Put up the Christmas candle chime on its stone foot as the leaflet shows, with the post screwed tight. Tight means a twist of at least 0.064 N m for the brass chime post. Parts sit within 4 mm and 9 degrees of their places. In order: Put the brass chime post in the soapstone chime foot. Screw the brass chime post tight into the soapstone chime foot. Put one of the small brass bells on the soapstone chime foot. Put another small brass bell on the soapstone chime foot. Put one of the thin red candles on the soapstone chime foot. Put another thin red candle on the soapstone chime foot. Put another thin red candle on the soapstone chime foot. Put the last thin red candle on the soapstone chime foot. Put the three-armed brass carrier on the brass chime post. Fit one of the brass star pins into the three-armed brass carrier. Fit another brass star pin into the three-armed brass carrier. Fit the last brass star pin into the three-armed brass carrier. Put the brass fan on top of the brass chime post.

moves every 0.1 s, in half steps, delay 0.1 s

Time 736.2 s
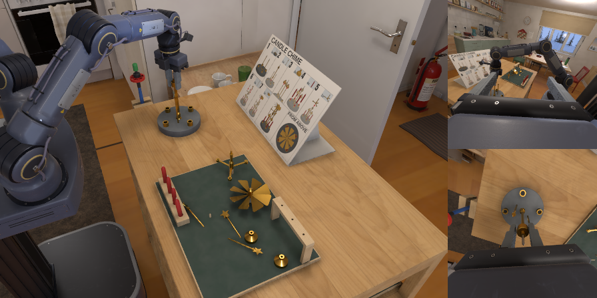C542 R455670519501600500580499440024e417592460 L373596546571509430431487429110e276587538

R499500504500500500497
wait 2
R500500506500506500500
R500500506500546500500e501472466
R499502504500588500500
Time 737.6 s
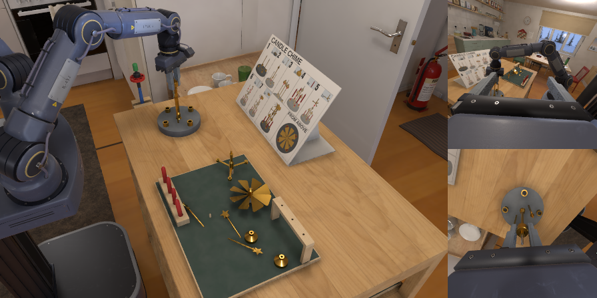C542 R455670520500600500438500421023e408590467 L373596547571509430431487429110e276587538

R500502503500612500500e488476484
R500502503500610500500
R499502504500610500500
R497502503500608500500
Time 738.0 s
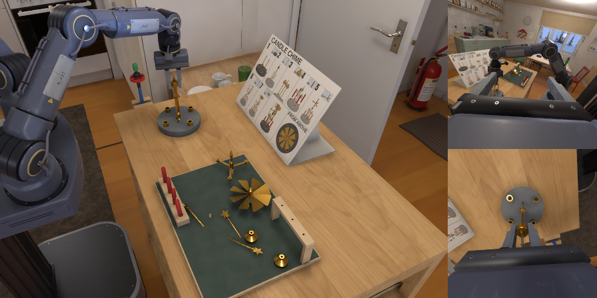C542 R455670520500600500400500494023e403591470 L373596547571509430431487429110e276587538

R497502503500610500500
R497502503500610500500e488482489
R497502503500610500500
R496502504500610500500
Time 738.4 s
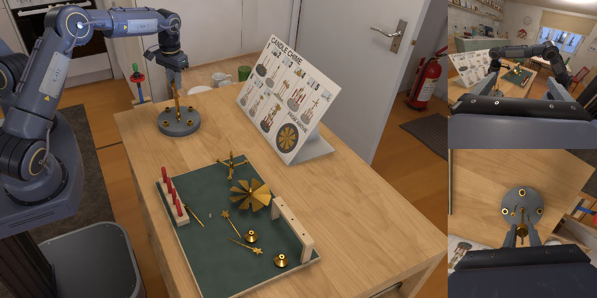C542 R455670520500600500428500570023e398592474 L373596547571509430431487429110e276587538

R496502504500608500500
R496502504500610500500
R496502504500608500500e491488495
R496502504500608500500
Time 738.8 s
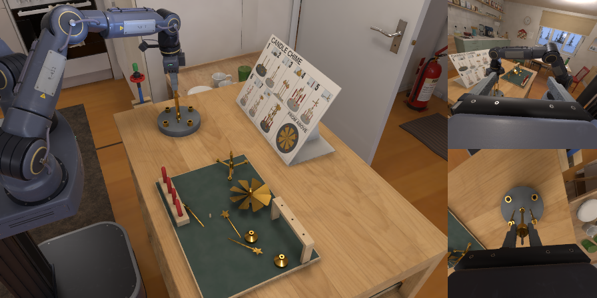C542 R455670519501600500504500600023e394595477 L373596547571509430431487429110e276587538

R495502506501610501500
R495502506501612501500e494490495
R496502507501608501500e493494496
R496502507500610500500
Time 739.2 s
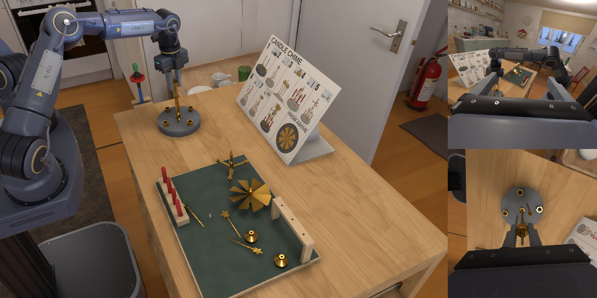C542 R455671519501600500583500555023e389599482 L373596546571509430431487429110e276588538

R496502507500610500500
R496502507501600499500
R496502507501564499500
hold
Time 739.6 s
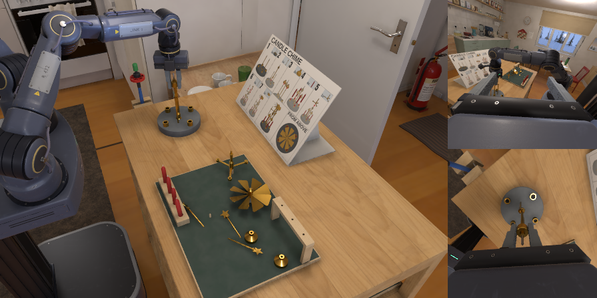C542 R455671519501600499599499488023e387602484 L373596546571509430431487429110e276588538

R497502506500502500500
hold
R497502506500498500509
hold
hold
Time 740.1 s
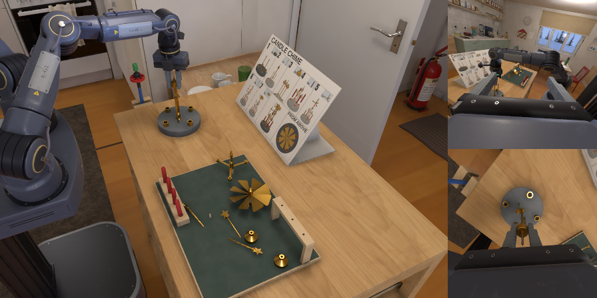C542 R455671519501600500597499478023e387602484 L373596547571509430431487429110e276588538

hold
R502500504500492500500
R502500504500458500500
R502500504500420500500e519464474
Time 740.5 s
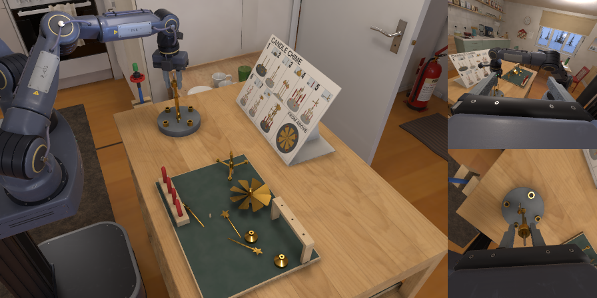C542 R455671520500600500598500481032e386602484 L373596547571509430431487429110e276588538

R502500504499402501500
R502498504499400499500
R502498504499400499500
R502500504497400500500
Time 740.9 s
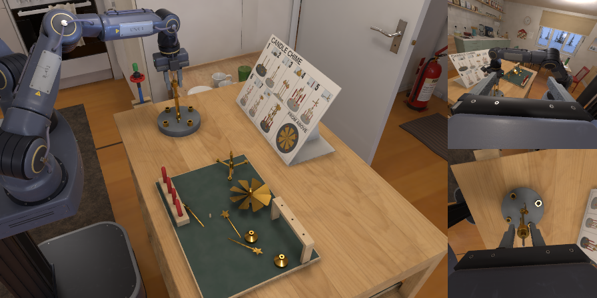C542 R455671520500600500589500546032e389599482 L373596547571509430431487429110e276587538

R502500504499400501500e525460464
R502500504500400500500
R502500504500400500500
R502500504500400500500
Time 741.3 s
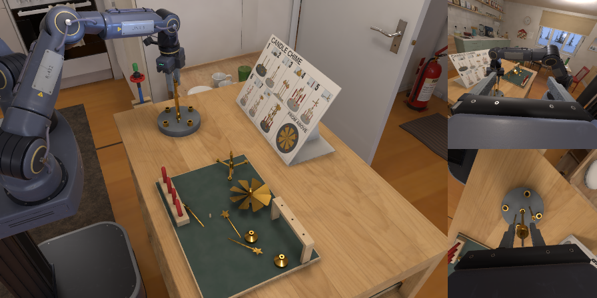C542 R455671519500600500532500595032e392596479 L373596547571509430431487429110e276587538

R500500506500400500500
R502500504499398499500e527464459
R502500504497400500500
R500498506497402500500
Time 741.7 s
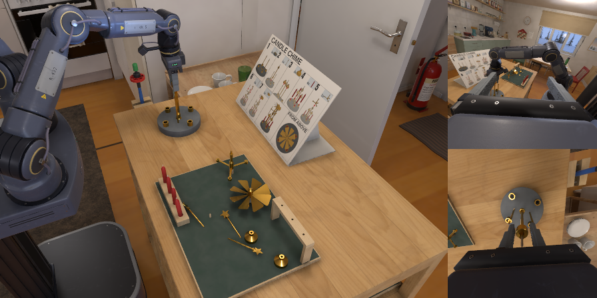C542 R455671519500600500457500590032e396593476 L373596546571509430431487429110e276587538

R502500504500400500500
R500500503500398500500
R500500503499402499500
R500500506499408499500e528470455
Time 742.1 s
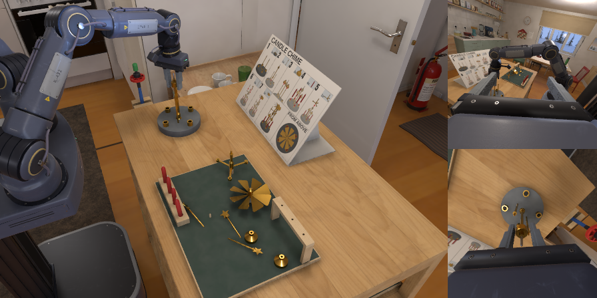C542 R455671519500600500404500526032e401591471 L373596547571509430431487429110e276587538

R502500504499442501500
R502500504500482500500
hold
hold
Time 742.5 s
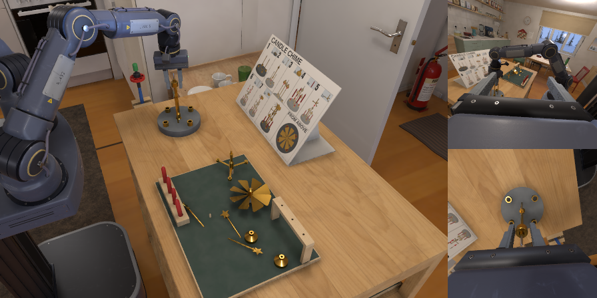C542 R455671519500600500400500491032e403591470 L373596547571509430431487429110e276587538

R502500504500500500497
hold
hold
hold
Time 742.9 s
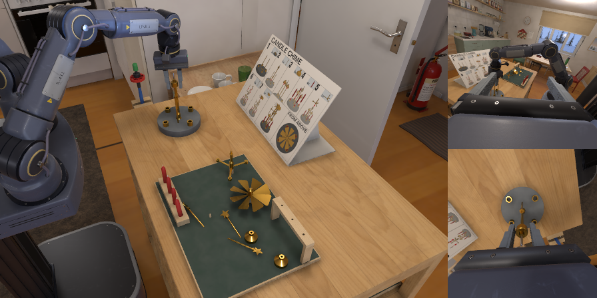C542 R455671519501600500400501491029e403591470 L373596547571509430431487429110e276587538

R499500504499500501497
hold
R500500506500500500497
hold
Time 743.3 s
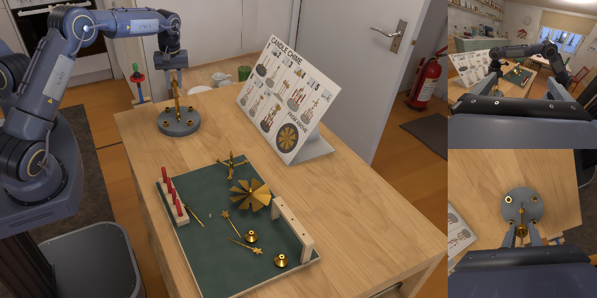C542 R455671519500600500400500491024e403591470 L373596547571509430431487429110e276587538

R499500504500500500497
hold
R499500504500508500500
R499500504500542500500
R499500504500580500500
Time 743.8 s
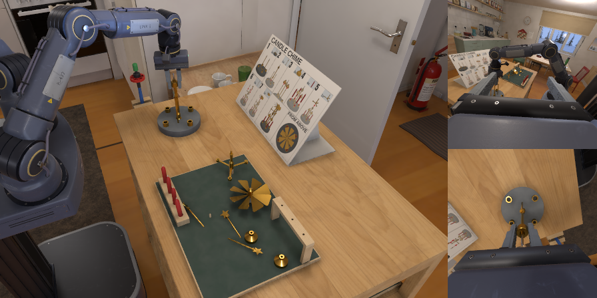C542 R455671519500600500400500497024e402591471 L373596547571509430431487429110e276587538

R499500504500596500500
R499500504500600500500e490480488
R499500504500602500500
R497500506500598500500
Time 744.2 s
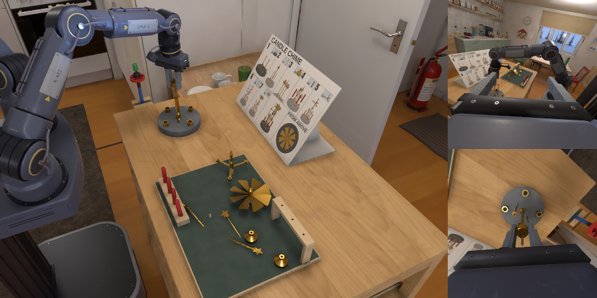C542 R455671519500600500418500557024e399592473 L373596547571509430431487429110e276587538

R497500506500600500500
R497500506500600500500
R497500506500598500500e490484491
R497500506500600500500
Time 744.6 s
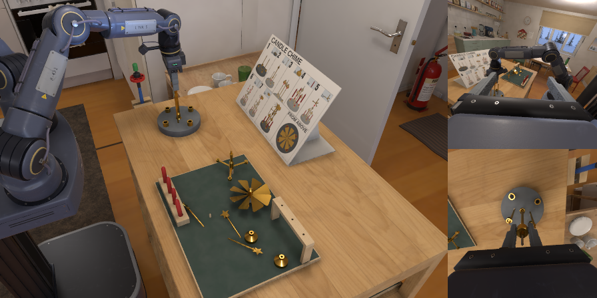C542 R455671519500600500487500599024e394595478 L373596547571509430431487429110e276587538

R497500506500600500500
R497500506501600499500
R497502506501600499500
R497502506500598500500e494492495
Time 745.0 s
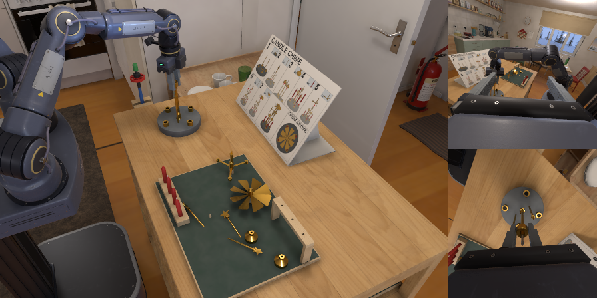C542 R455671519501600500559500581024e391597480 L373596547571509430431487429110e276587538

R497502506500600500500
R497502506500600500500
R497502506501600499500
R497502503500594500500e497490494
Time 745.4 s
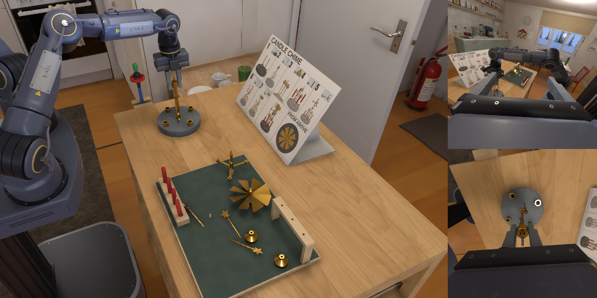C542 R455671520500600499596500528024e388600483 L373596547571509430431487429110e276587538

R497500503501564501497
R497500503500532500500
hold
R496500504500504500500
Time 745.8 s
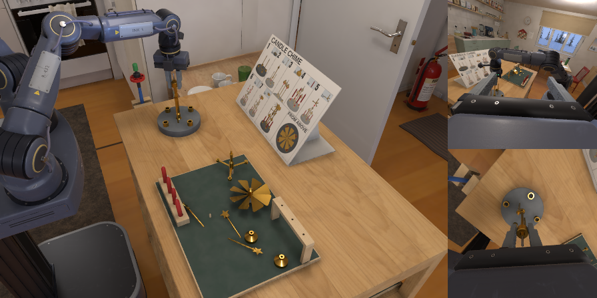C542 R455671520500600500598500480024e387603485 L373596547571509430431487429110e276587538

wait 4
R497500503500500500511
hold
hold
hold
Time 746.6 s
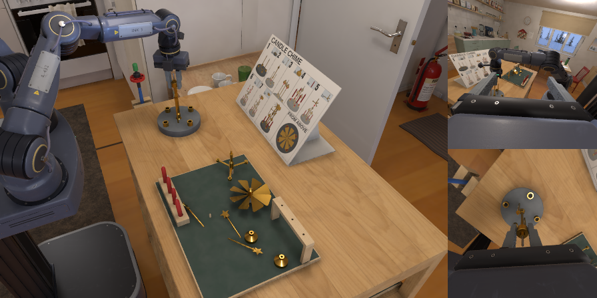C542 R455671520501600500598499479023e386602485 L373596547571509430431487429110e276587538

hold
hold
R502486504
R500462506
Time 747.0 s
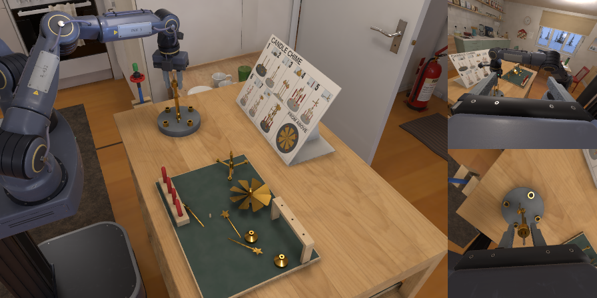C542 R455671519500600500598500479034e386602484 L373596547571509430431487429110e276587538

R503438503500502500500
R506428497
R516444474501504499500
R531474436503510497500e504444457
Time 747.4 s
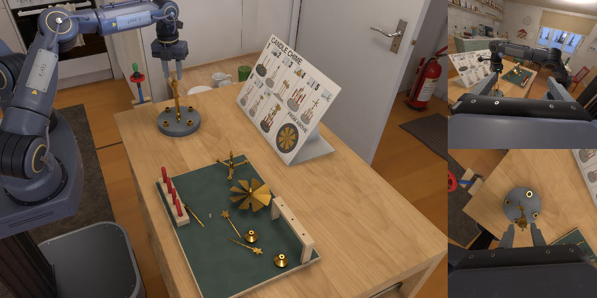C542 R455659519500600500598500478034e387598482 L373596547571509430431487429110e276587538

R541500408506516497500e507444454
R548508395507518495500e518444448
R551512392507516495500e530450446
R551512392505516494500e542456446
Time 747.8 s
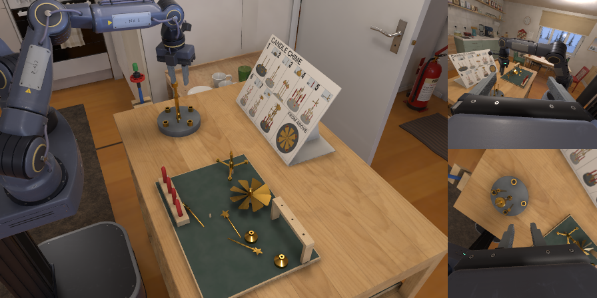C542 R465657497503600505594498467034e387589474 L373596546571509430431487429110e276587538

R549512390505518494500e550460443
R549512390507518495500e560466441 L498502511
R549514393507516495500
R550516389505516494500
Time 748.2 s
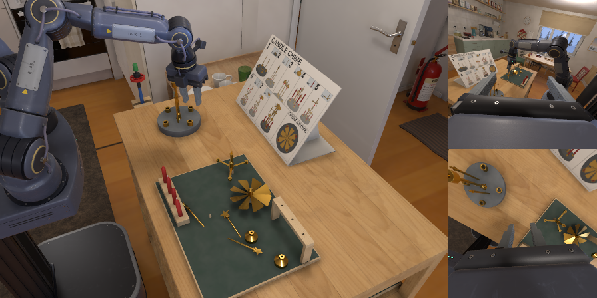C542 R475659475507599509590497456034e391584469 L373596546571509430431487429110e276587538

R549520390505516494497
R548526392507518495500
R548534395507518495500e597504429
R547540396507516495500e602514431
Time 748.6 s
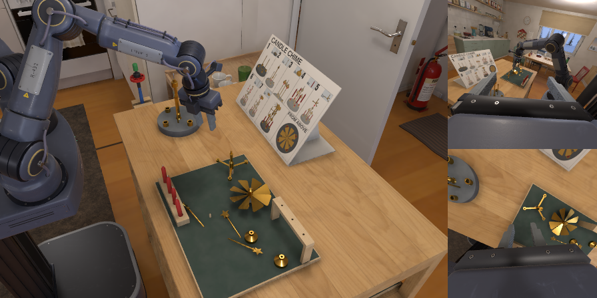C542 R487664450512598514583497444034e402581459 L373596546571509430431487429110e276587538

R545542398505516494500
R545544398505516494500
R545546398507516495500
R545544398507516495500
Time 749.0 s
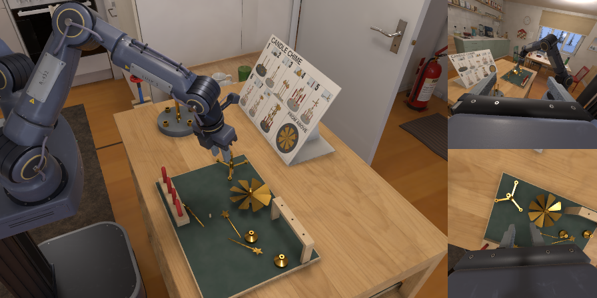C542 R498673427518597517575497434031e417583450 L373596546571509430431487429110e276587538

R544546396507516495500
R544544402507516495500e599568401
R543542403505516494500e593576401
R539542411504514496500e583578397
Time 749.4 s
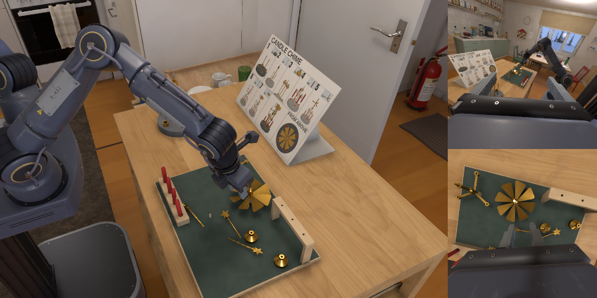C542 R509683403523595520567499425031e432590436 L373596546571509430431488429110e276587538

R528542431504510496500e572578406
R513544468503506497500e555570428
R503534497
R499516504
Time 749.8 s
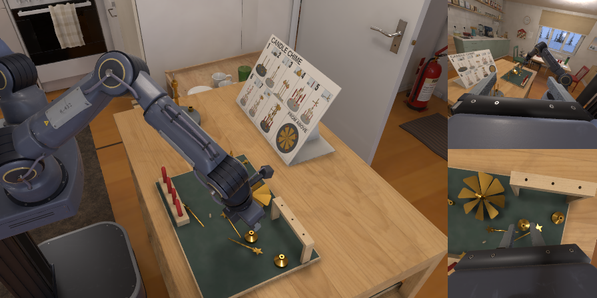C542 R516693388527594521561501420031e441599426 L373596546570509430431488429110e276588538

hold
hold
hold
R496516504500500500497
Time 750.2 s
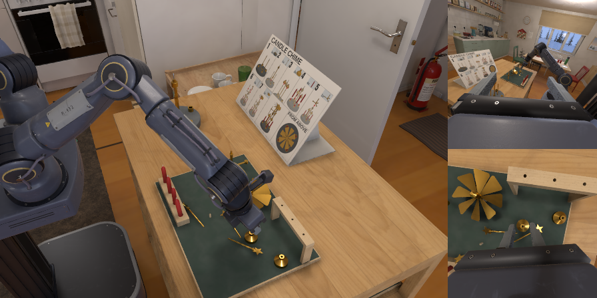C542 R516695388527594521560500420031e442600425 L373596546570509430431488429110e276588538

R494534503
R496538502 L498506514
R497534503499500499500
R497518506499500499497
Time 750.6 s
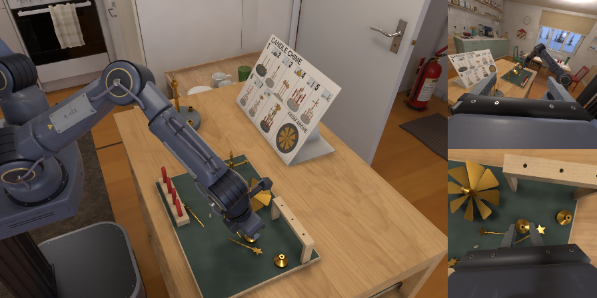C542 R516702387527594521560500420028e444603424 L373596546570509430431488429110e276588538

R497504506
hold
R497500503500500500497
hold
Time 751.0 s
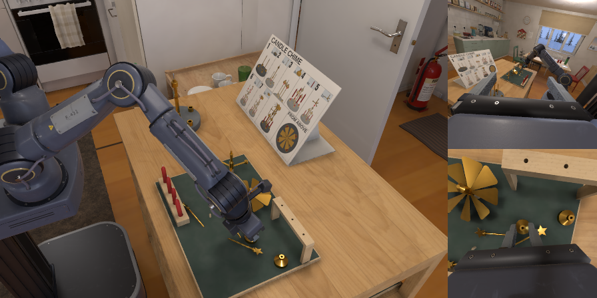C542 R516703388527594520560500420022e444604424 L373596546570509430431488429110e276588538

R497500503499500499497
hold
R497498506500500500497 L496504516
hold
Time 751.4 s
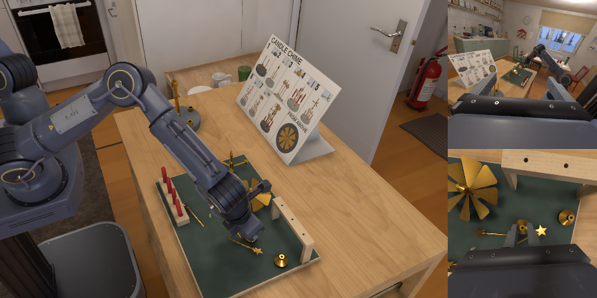C542 R516703388527594520561500420016e444604424 L373596546570509430431488429110e276588538

R497500503500500500497
hold
R497500503500500500497
hold
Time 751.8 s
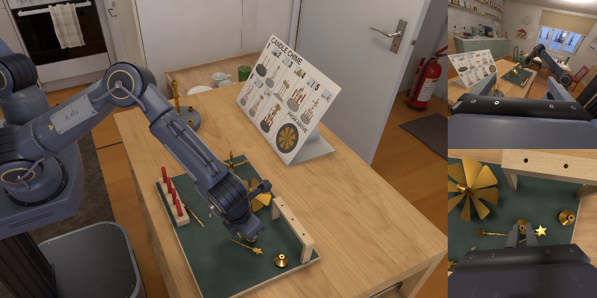C542 R516703388527594521561500420012e444604424 L373596546570509430431488429110e276588538

R499502504499500499497
hold
hold
hold
R497478506
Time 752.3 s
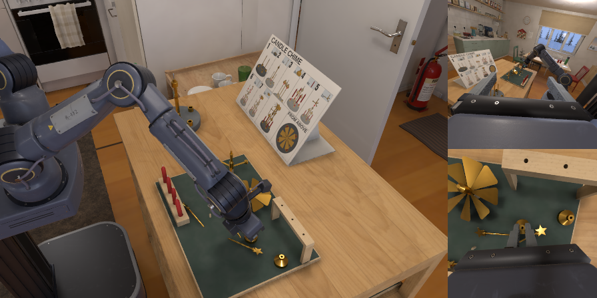C542 R516703388527594520561500420011e444604424 L373596546570509430431488429110e276588538

R495454512
R483440533500498500500
R470440559500494500500e493486499
R460450585500490500500e485482513
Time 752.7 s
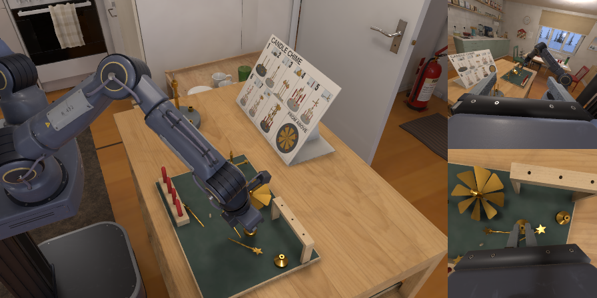C542 R514695390527594521561500421011e440598426 L373596546570509430431488429110e276588538

R451466601500488500500e482482516
R448474607500488500500e479482516
R448474607500486500500e478484515
R447474608499486501500e478484515
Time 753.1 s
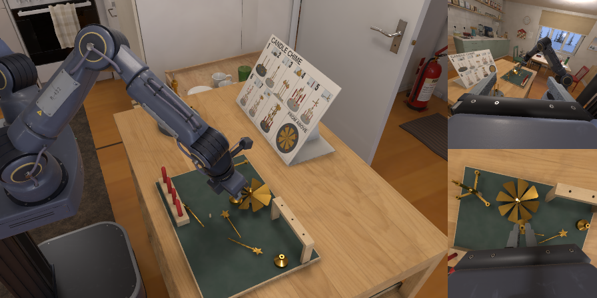C542 R504686410526594523567500426011e428587438 L373596546570509430431488429110e276587538

R448474607499488501500e478484512
R448474610500488500500e476486511
R445474610500486500500e475488510
R445474610500486500500
